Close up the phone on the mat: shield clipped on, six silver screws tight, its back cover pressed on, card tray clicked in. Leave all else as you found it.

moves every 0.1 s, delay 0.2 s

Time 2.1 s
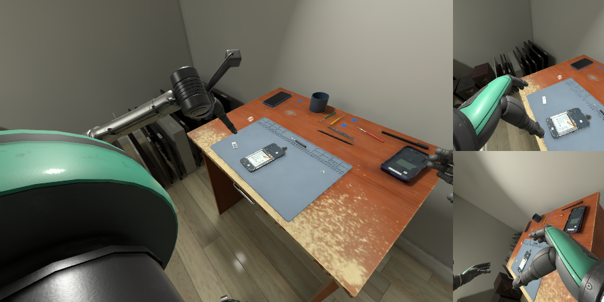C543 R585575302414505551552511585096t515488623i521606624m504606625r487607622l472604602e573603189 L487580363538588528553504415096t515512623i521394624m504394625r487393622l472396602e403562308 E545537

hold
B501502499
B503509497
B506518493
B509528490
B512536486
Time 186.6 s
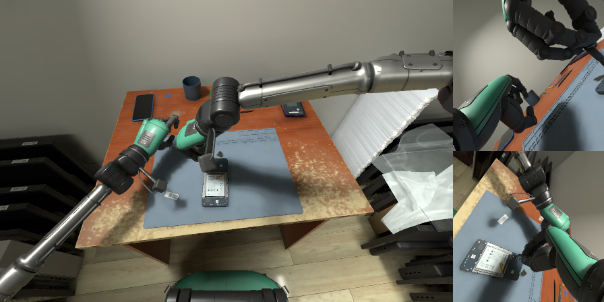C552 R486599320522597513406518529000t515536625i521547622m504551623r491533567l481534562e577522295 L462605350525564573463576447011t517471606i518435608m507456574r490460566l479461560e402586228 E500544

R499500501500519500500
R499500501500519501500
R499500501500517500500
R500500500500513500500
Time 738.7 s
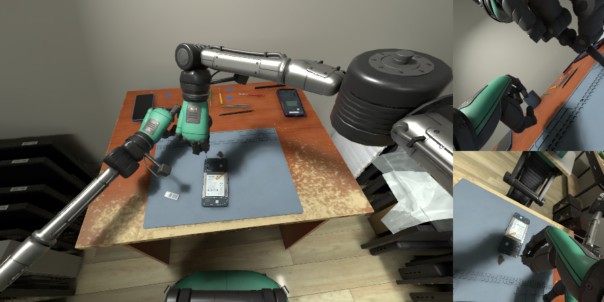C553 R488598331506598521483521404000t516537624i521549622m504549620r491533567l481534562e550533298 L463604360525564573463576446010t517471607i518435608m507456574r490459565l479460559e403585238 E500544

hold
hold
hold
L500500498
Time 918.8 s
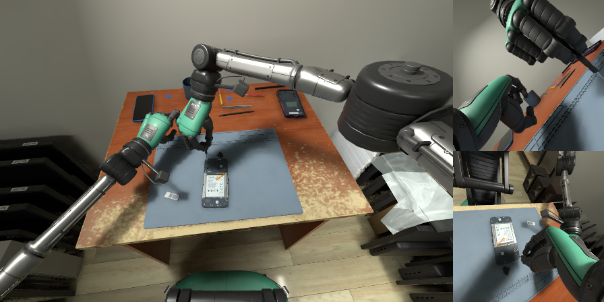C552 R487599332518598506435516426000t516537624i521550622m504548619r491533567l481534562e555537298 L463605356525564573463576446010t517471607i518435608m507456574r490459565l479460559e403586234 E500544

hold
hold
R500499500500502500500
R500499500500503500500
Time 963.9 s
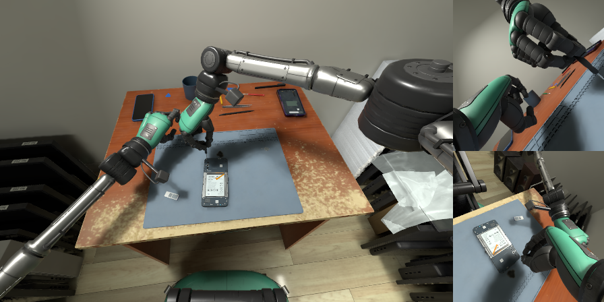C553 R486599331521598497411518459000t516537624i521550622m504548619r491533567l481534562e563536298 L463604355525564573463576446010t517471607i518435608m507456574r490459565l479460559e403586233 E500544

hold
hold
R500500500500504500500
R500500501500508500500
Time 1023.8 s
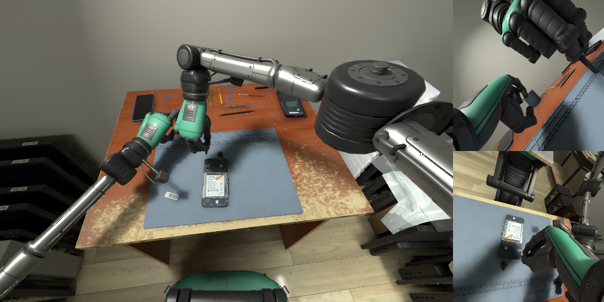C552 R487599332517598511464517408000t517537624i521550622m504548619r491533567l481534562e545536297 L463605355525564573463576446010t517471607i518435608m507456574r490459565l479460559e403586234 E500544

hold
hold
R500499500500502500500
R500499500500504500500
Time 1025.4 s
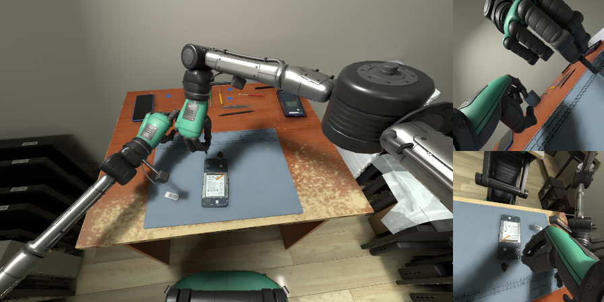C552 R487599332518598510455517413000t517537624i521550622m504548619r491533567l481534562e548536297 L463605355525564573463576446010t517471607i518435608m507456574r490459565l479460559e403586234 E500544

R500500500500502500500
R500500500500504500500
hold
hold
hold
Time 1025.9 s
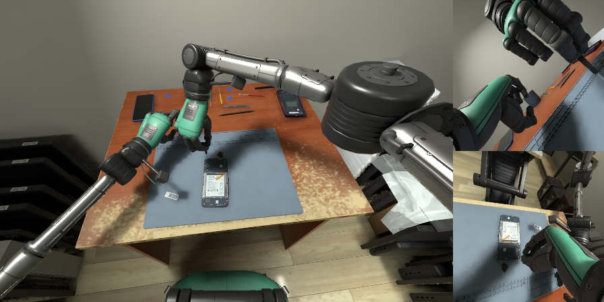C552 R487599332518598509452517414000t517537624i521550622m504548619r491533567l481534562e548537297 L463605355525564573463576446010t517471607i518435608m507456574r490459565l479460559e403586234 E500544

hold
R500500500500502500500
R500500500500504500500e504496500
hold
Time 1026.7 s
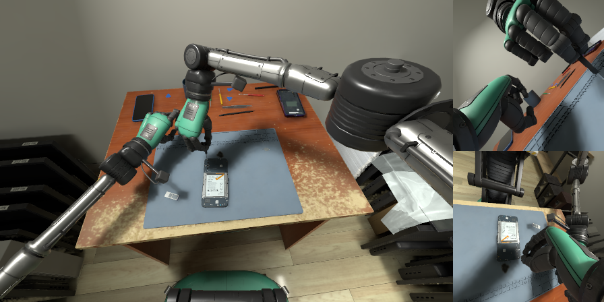C552 R487599332519598508448517416000t517537624i521550622m504548619r491533567l481534562e549536298 L463605355525564573463576446010t517471607i518435608m507456574r490459565l479460559e403586234 E500544

R500500500500503500500
R500500500
hold
hold
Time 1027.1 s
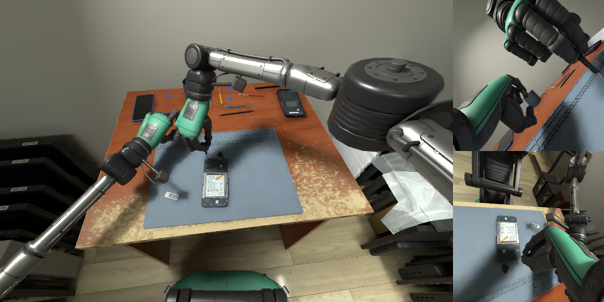C552 R487599332519598508446517418000t517537624i521550622m504548619r491533567l481534562e550536298 L463605355525564573463576446010t517471607i518435608m507456574r490459565l479460559e403586234 E500544

hold
hold
R500499500500502500500
R500499500500504500500
hold
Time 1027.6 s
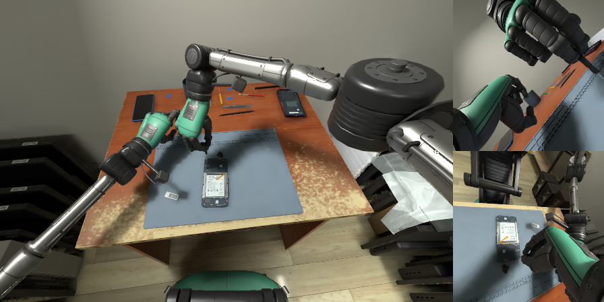C552 R487599332519598508445517418000t517537624i521550622m504548619r491533567l481534562e550536298 L463605355525564573463576446010t517471607i518435608m507456574r490459565l479460559e403586234 E500544

R500500500
hold
hold
hold
R500500500
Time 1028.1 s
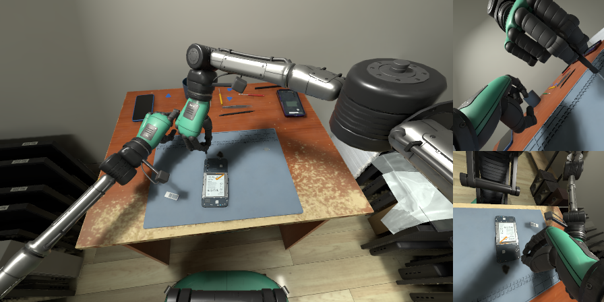C552 R487599332519598507443517420000t517537624i521550622m504548619r491533567l481534562e551536298 L463605355525564573463576446010t517471607i518435608m507456574r490459565l479460559e403586234 E500544

R500501500
hold
hold
hold
hold
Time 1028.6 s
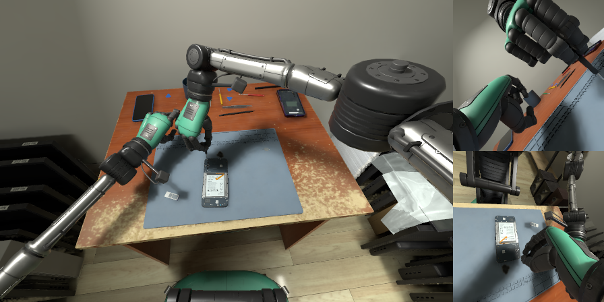C552 R487599332519598507443517420000t517537624i521550622m504548619r491533567l481534562e551536298 L463605355525564573463576446010t517471607i518435608m507456574r490459565l479460559e403586234 E500544

hold
hold
hold
R500499500
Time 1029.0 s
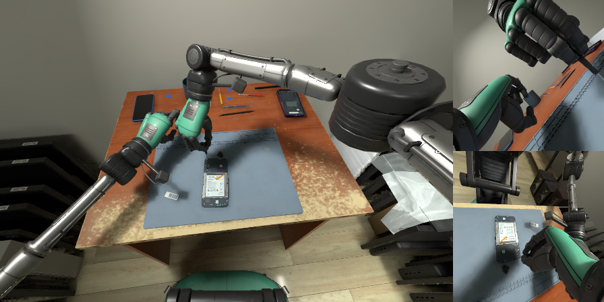C552 R487599332519598507443517420000t517537624i521550622m504548619r491533567l481534562e551536298 L463605355525564573463576446010t517471607i518435608m507456574r490459565l479460559e403586234 E500544

R500499500500501500500
R500499500500502500500
R500499500500503500500
R500500499500504500500
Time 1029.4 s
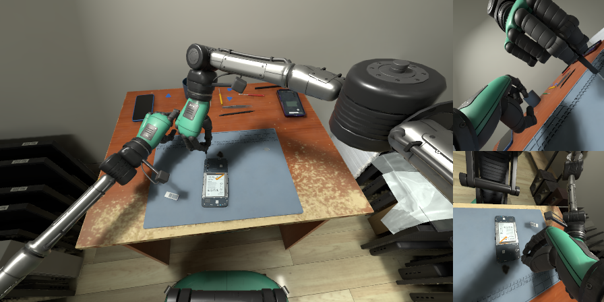C552 R487599332519598507441517421000t517537624i521550622m504548619r491533567l481534562e551536298 L463605355525564573463576446010t517471607i518435608m507456574r490459565l479460559e403586234 E500544

R500500499
hold
hold
hold
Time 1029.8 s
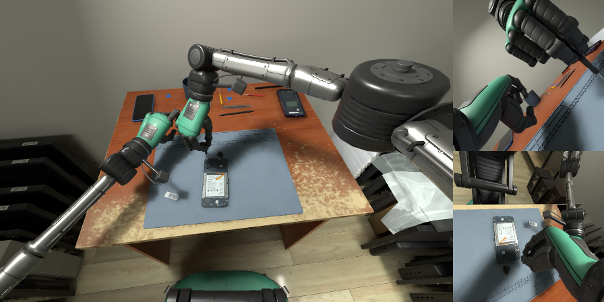C552 R487599332520598506439517423000t517537624i521550622m504548619r491533567l481534562e552536298 L463605355525564573463576446010t517471607i518435608m507456574r490459565l479460559e403586234 E500544

R500500500500502500500
R500500500500504500500
hold
hold
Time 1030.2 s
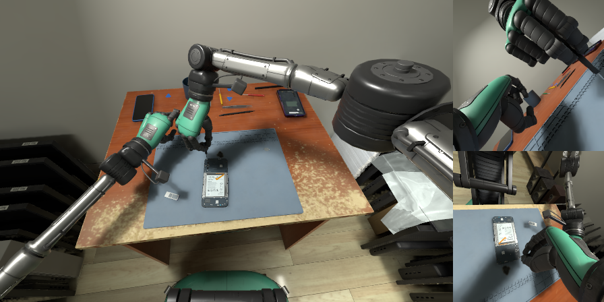C552 R487599332520598506437517424000t517537624i521550622m504548619r491533567l481534562e553536298 L463605355525564573463576446010t517471607i518435608m507456574r490459565l479460559e403586234 E500544

R501500500500502500500
R501500500500504500500
hold
hold
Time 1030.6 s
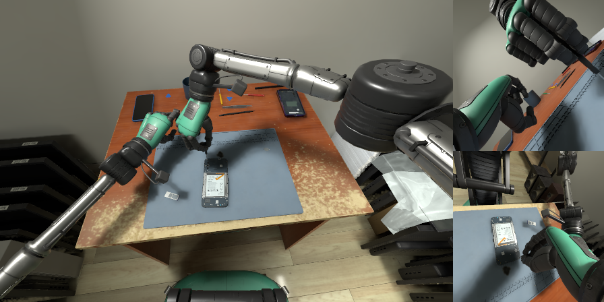C552 R487599332520598505434517427000t517537624i521550622m504548619r491533567l481534562e554536298 L463605355525564573463576446010t517471607i518435608m507456574r490459565l479460559e403586234 E500544

hold
R500499500500502500500
R500499500500504500500
hold
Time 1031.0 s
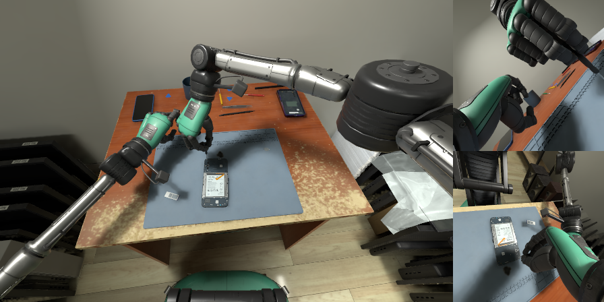C552 R487599332520598505433517428000t517537624i521550622m504548619r491533567l481534562e554536298 L463605355525564573463576446010t517471607i518435608m507456574r490459565l479460559e403586234 E500544

R500500500
hold
hold
hold
R500500500500502500500
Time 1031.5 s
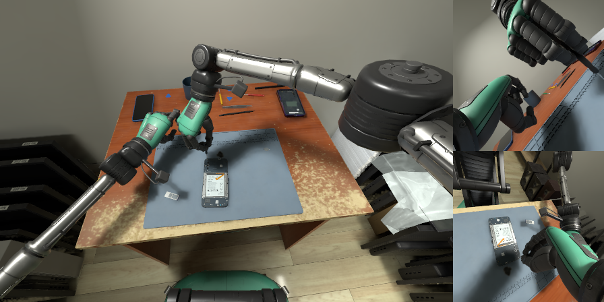C552 R487599332520598504431517430000t517537624i521550622m504548619r491533567l481534562e555536298 L463605355525564573463576446010t517471607i518435608m507456574r490459565l479460559e403586234 E500544

R499499500500504500500
hold
hold
hold
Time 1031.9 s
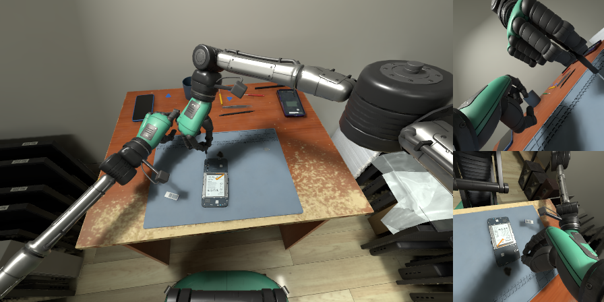C552 R487599332520598503429517432000t517537624i521550622m504548619r491533567l481534562e555536298 L463605355525564573463576446010t517471607i518435608m507456574r490459565l479460559e403586234 E500544

hold
R500500499
R500501499
hold
R500501500
hold
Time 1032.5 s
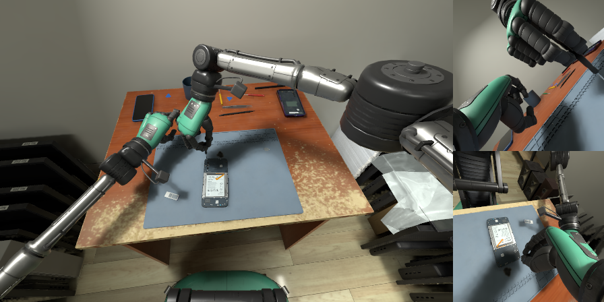C552 R487599331520598503429517432000t517537624i521550622m504548619r491533567l481534562e555536298 L463605355525564573463576446010t517471607i518435608m507456574r490459565l479460559e403586234 E500544

hold
hold
hold
hold
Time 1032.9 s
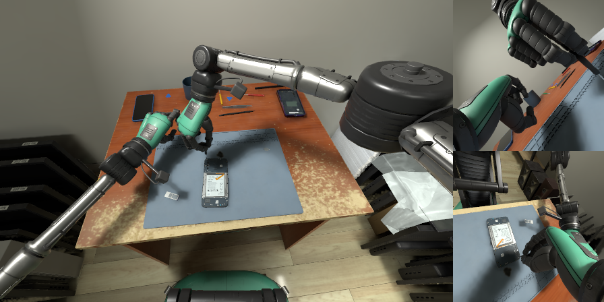C552 R487600331520598503429517432000t517537624i521550622m504548619r491533567l481534562e555537298 L463605355525564573463576446010t517471607i518435608m507456574r490459565l479460559e403586234 E500544

hold
R501499500
R501498500
R500498500500501500500
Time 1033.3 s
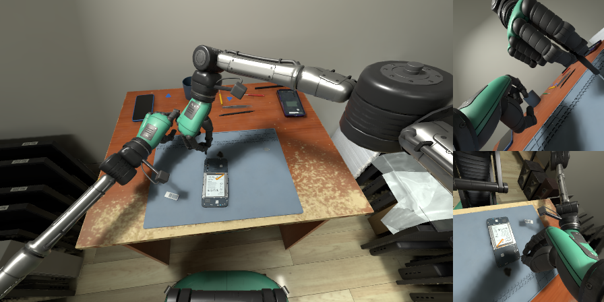C552 R487600331520598503429517432000t517537624i521550622m504548619r491533567l481534562e555537298 L463605355525564573463576446010t517471607i518435608m507456574r490459565l479460559e403586234 E500544

R500499500500502500500
R500500500500504500500
R500500500500504500500
R500500499500503500500
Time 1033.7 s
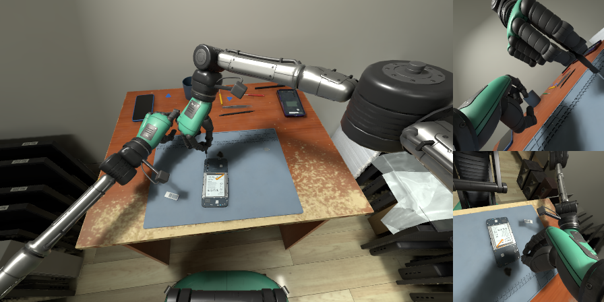C552 R487599332520598503427517434000t517537624i521550622m504548619r491533567l481534562e556536298 L463605355525564573463576446010t517471607i518435608m507456574r490459565l479460559e403586234 E500544

hold
hold
hold
hold
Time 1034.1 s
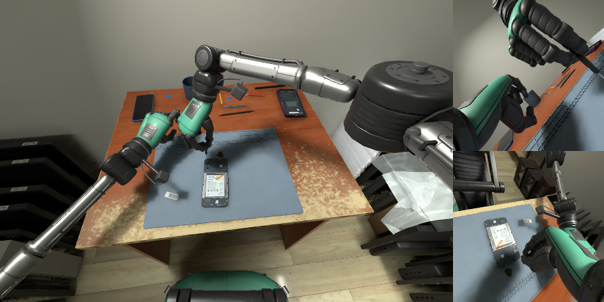C552 R487599331520598502425517436000t517537624i521550622m504548619r491533567l481534562e557537298 L463605355525564573463576446010t517471607i518435608m507456574r490459565l479460559e403586234 E500544

hold
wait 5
R500499500500501500500
hold
R500498500500498500500
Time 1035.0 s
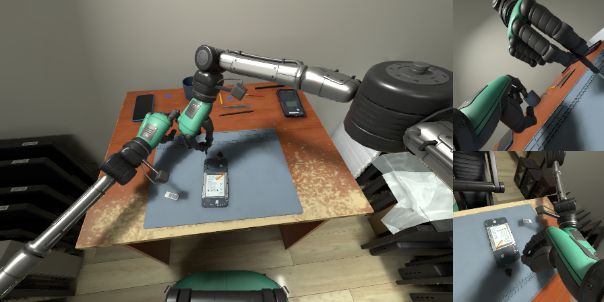C552 R487599331520598502425517436000t517537624i521550622m504548619r491533567l481534562e557537298 L463605355525564573463576446010t517471607i518435608m507456574r490459565l479460559e403586234 E500544

R500498500500492500500
R500498500500484500500
R500499499500476500500e480496500
R501499499500466500500
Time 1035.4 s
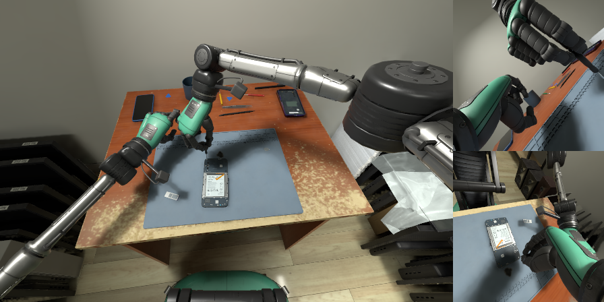C552 R487599332520598504429517431000t517537624i521550622m504548619r491533567l481534562e554537298 L463605355525564573463576446010t517471607i518435608m507456574r490459565l479460559e403586234 E500544

R502499499501460500500
R501499499500462501500
R501500500500470500500
hold
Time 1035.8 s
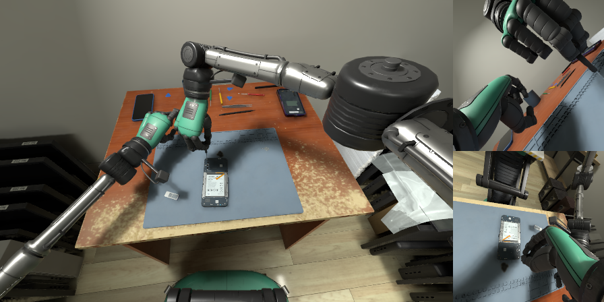C553 R487598332516598513468517407000t517537624i521550622m504548619r491533567l481534562e544535297 L463604355525564573463576446010t517471607i518435608m507456574r490459565l479460559e403585233 E500544

R500501500500497500500
R501501500500505500500
R500501500500507500500
hold
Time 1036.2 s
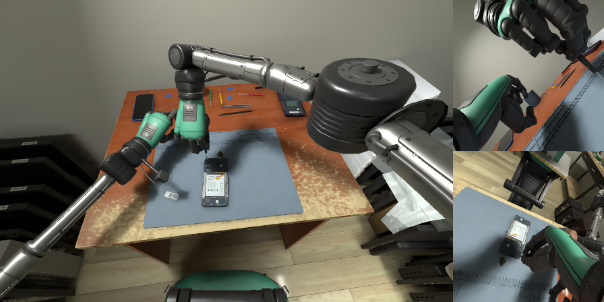C553 R487599332513598515486517402000t517537624i521550622m504548619r491533567l481534562e542536296 L463604355525564573463576446010t517471607i518435608m507456574r490459565l479460559e403586234 E500544

R499500499500502500500
R500500499
hold
hold
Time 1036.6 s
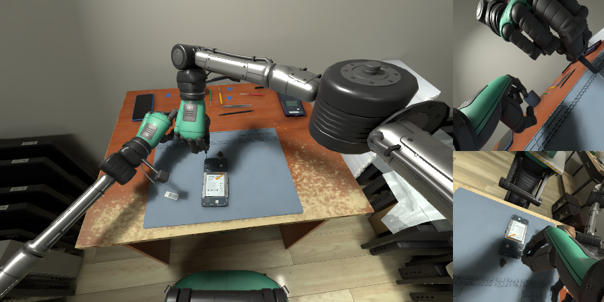C553 R487599332514598514480517403000t517537624i521550622m504548619r491533567l481534562e543536297 L463604355525564573463576446010t517471607i518435608m507456574r490459565l479460559e403586233 E500544

R500500500500502500500
R500500500500504500500e501496500
Re501496500
R500499500
hold
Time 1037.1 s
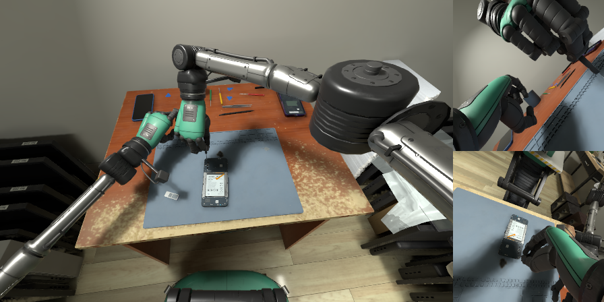C553 R487599332515598513477517404000t517537624i521550622m504548619r491533567l481534562e543535297 L463604355525564573463576446010t517471607i518435608m507456574r490459565l479460559e403585233 E500544

hold
hold
R500499500500502500500
R500499500500504500500
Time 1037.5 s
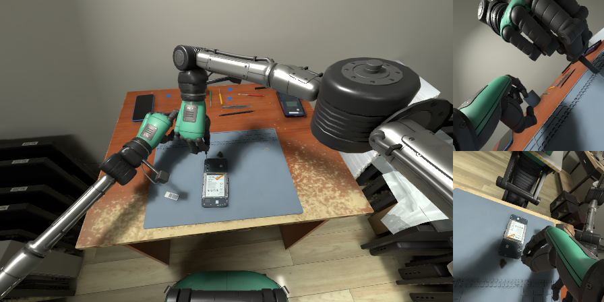C552 R487599332515598513477517404000t517537624i521550622m504548619r491533567l481534562e543535297 L463605355525564573463576446010t517471607i518435608m507456574r490459565l479460559e403586234 E500544

hold
hold
R500500500500502500500
R500500500500504500500
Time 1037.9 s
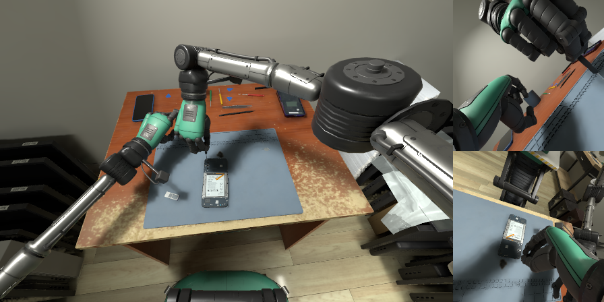C552 R487599332515598513473517405000t517537624i521550622m504548619r491533567l481534562e543535297 L463605356525564573463576446010t517471607i518435608m507456574r490459565l479460559e403586234 E500544

hold
hold
hold
R500500500500502500500
